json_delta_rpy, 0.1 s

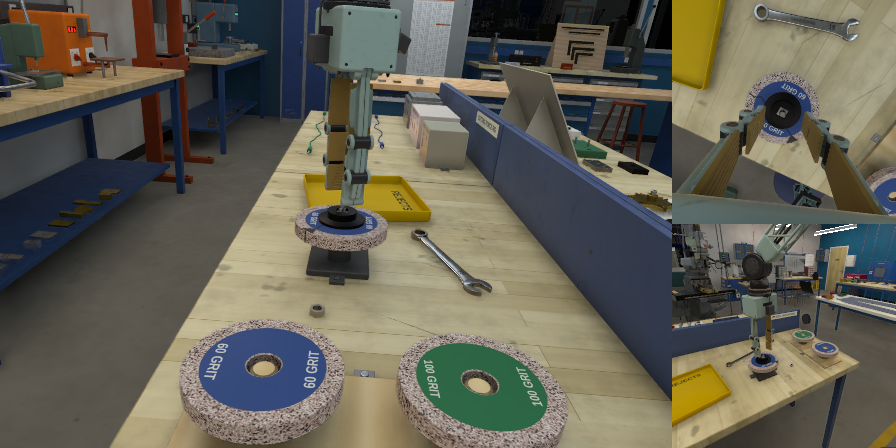R 546 -640 142, -2 0 -100, -93 -36 1, 63. Base. Camera -151 -644 358, 92 2 -38, 4 -100 6

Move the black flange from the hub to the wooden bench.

{}
